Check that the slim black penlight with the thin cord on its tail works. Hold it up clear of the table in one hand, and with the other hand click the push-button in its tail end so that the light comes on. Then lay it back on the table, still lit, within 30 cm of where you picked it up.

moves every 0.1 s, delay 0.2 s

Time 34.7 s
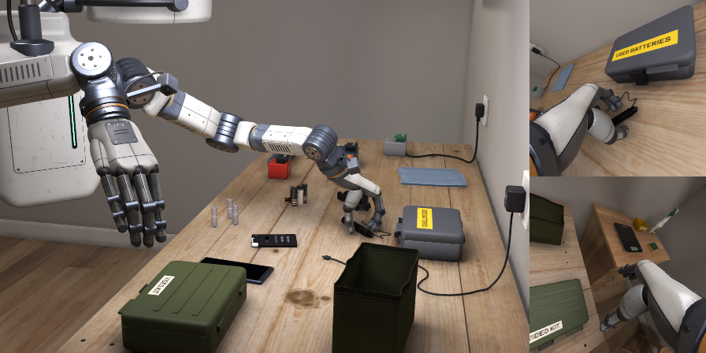C515 R459570454500600500553500415096t515488623i521606624m504606625r487607622l472604602e378532465 L555619583500600500410500457037t515479624i524427625m506427625r490460566l478461559e478573615

L500500500
hold
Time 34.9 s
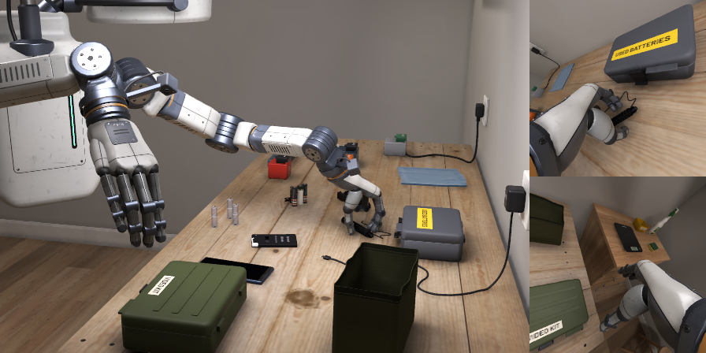C515 R459570454500600500553500415096t515488623i521606624m504606625r487607622l472604602e378532465 L555619583501600500410501457038t514480624i524427625m506427625r490460566l478461559e478574615

hold
hold
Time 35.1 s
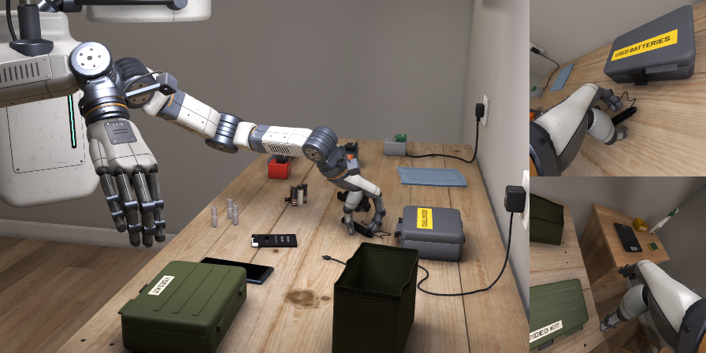C515 R459570454500600500553500415096t515488623i521606624m504606625r487607622l472604602e378532465 L555619583500600500410500457038t514480624i524427625m506427625r490460566l478461559e478574615

hold
hold
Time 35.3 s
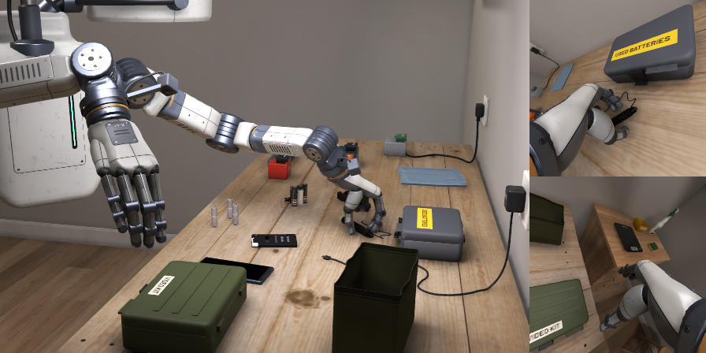C515 R459570454500600500553500415096t515488623i521606624m504606625r487607622l472604602e378532465 L555619583500600500410500457037t515480624i524427625m506427625r490460566l478461559e478574615

Lt500495500i500505500m500505500
hold
L499501500t500495500i500505500m500505500
